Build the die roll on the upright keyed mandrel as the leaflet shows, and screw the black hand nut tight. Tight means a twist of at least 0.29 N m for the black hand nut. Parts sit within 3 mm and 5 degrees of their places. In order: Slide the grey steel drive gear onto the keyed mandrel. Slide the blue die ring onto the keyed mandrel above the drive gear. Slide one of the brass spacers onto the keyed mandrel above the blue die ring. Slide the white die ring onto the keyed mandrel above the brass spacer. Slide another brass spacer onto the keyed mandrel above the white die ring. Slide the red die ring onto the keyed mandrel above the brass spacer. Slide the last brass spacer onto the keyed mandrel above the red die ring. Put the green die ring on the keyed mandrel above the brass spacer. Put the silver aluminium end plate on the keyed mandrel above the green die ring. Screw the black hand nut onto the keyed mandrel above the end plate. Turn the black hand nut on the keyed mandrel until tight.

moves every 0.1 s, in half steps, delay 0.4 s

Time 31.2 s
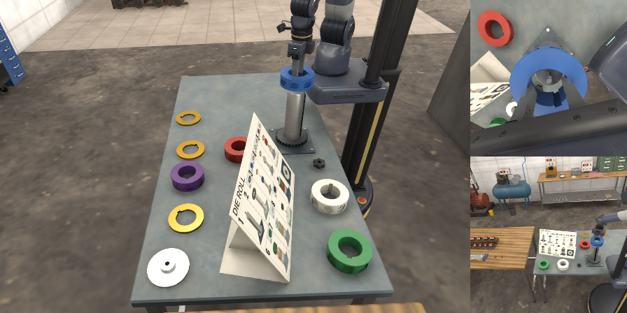C541 R548635506499600500547500588045e588525560

R500508503
R499508502
R498510503500500500490
R498504503500500500490
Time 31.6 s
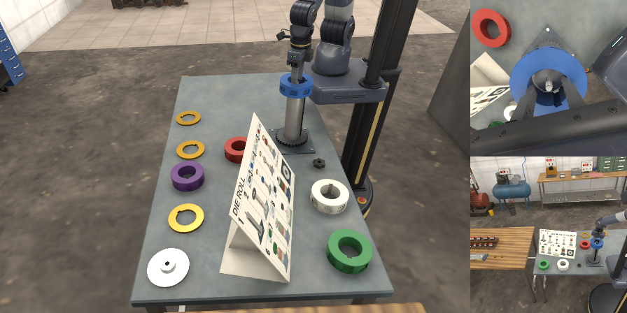C541 R548640506499600500547501588045e586525558

R500500503500500500489
hold
hold
hold
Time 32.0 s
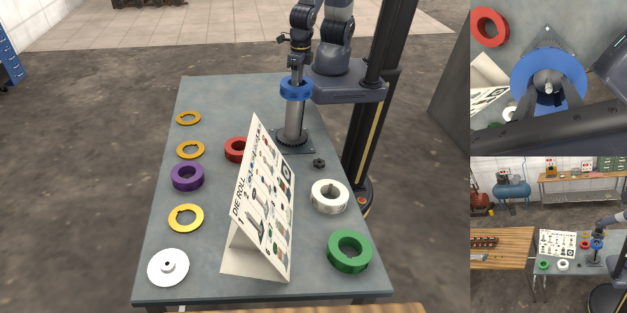C541 R548643506500600500547500588035e585526556

R500498503
R498490503
R495478503
R492464504497506495500
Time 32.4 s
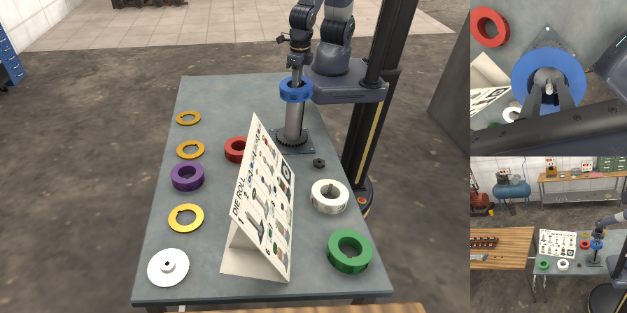C541 R548643506500600500547500588027e585526556

R491458505493514487540
R485468516487528477540
R482484526481540469540
R485496529476546466540
R490500525472546468540
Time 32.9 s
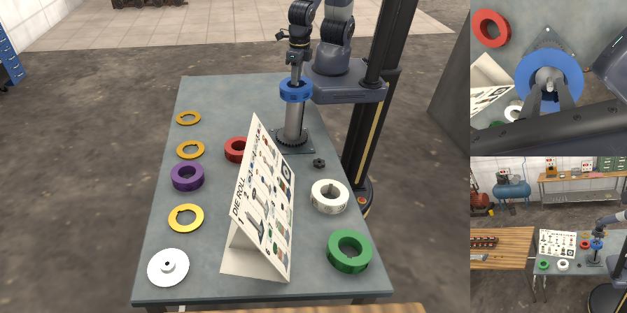C541 R546637507503600498550500586027e587525560

R497502523473546470540
R501506524470548473540
R505510522468546477535
R508516522468546479500
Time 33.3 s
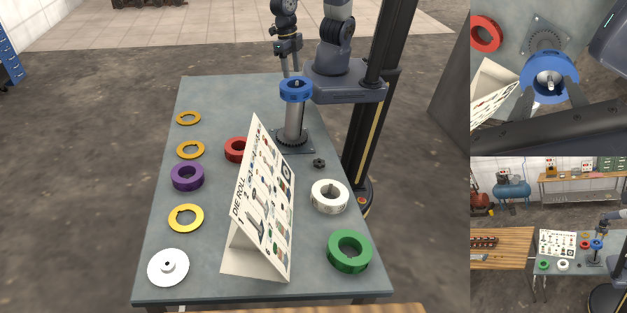C541 R543634512522595479573498568061e584525563

R512528517471544482500
R513540513473540486500
R510550503481528492500
R507554495491516495500
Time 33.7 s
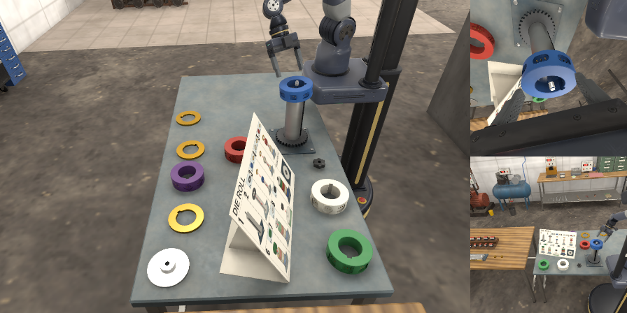C541 R543636517527582449592494539097e581525566

R504542488
R504524488
R503508493
R501502498
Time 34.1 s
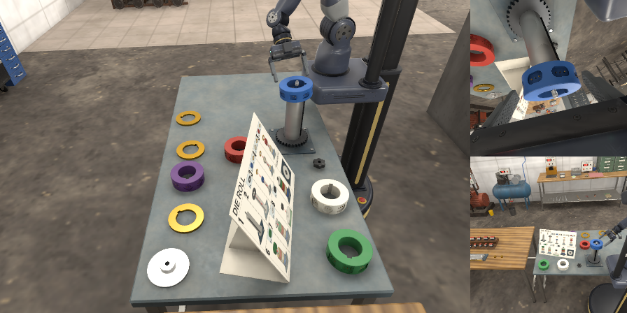C541 R546644519519570431598491518110e572527567

hold
hold
hold
hold
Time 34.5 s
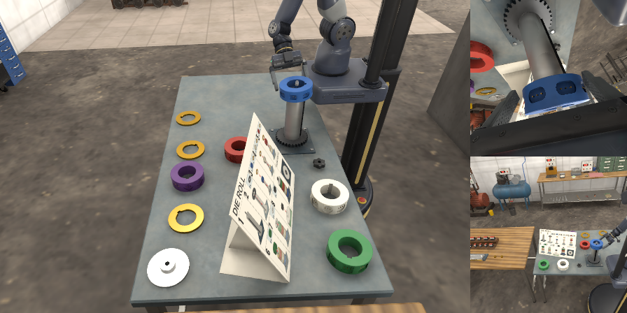C541 R546650516518569430598490515110e564530564

R500498500
hold
R500498500499500502500
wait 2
R504500495503500500500
R507500491504500501489
R507500488
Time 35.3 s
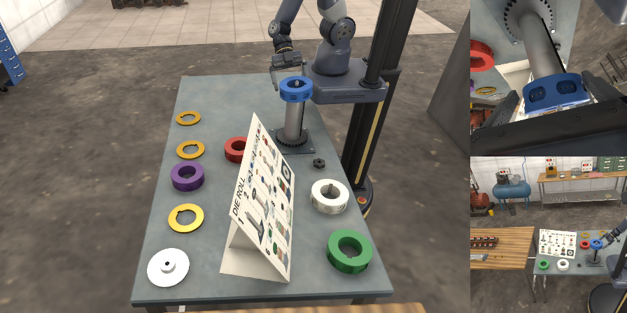C541 R546650516518569429598491515110e564530564

R503500490
R502500488
R502500488497496500500
R500500487497486500500
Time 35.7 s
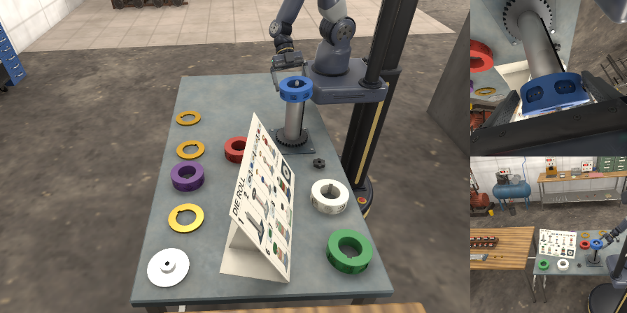C541 R547650515517570431598491515107e565530563

R499502489497476500500
R497502488496468502500
R496504486495464503500
R498504486495466506500
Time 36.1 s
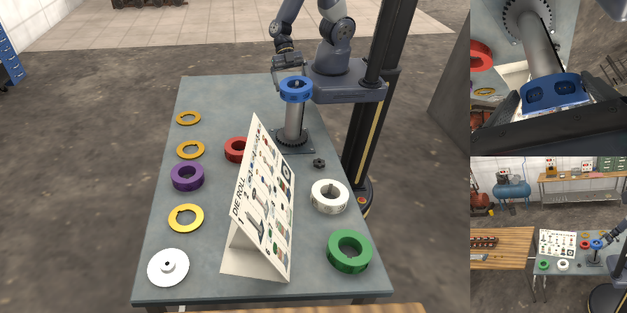C541 R547650514520570431598491518107e565530563

R500506487495470509500
R503506487495478509504
R504506488497484507500
hold
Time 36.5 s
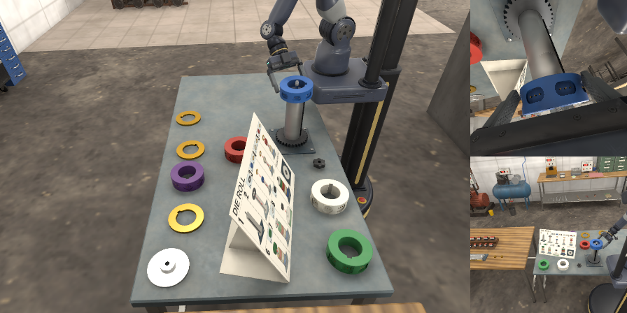C541 R545650514533570436591494540106e560532561

hold
hold
hold
R509504489496502499500
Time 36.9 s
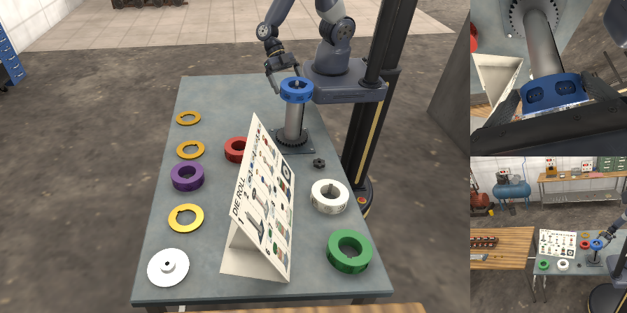C541 R544651514535571439587500550106e559533560

R507506491493504499500
R507514491
R507526491498502499500
R506538489
R506550489
R506564489
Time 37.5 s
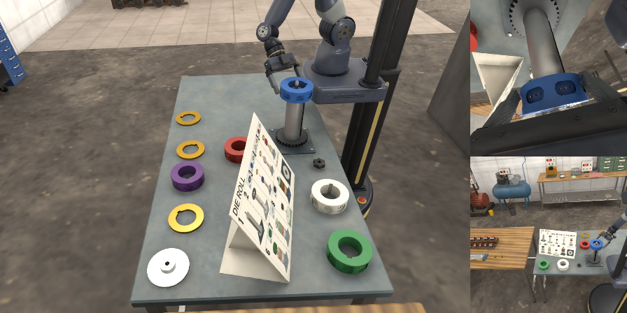C541 R544652514534569436588501548106e557534560

R506574489
R506580489
R506582489
R506582489
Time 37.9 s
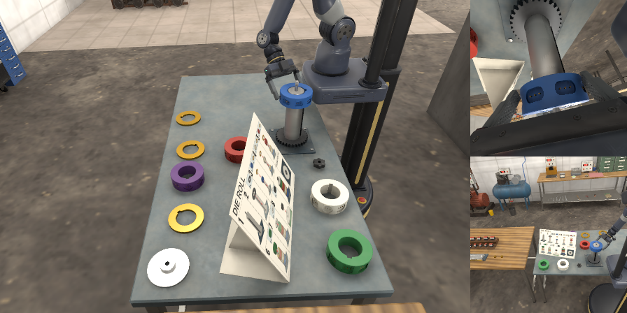C541 R545659514534569437588501548107e550538558

R503582490
R503578490
R503572490
R503558490
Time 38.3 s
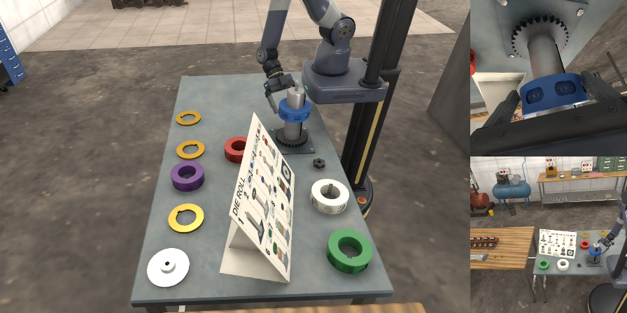C541 R545675514535569436588500548107e534550554

R503546490
R503532490
R503520490
R503510490
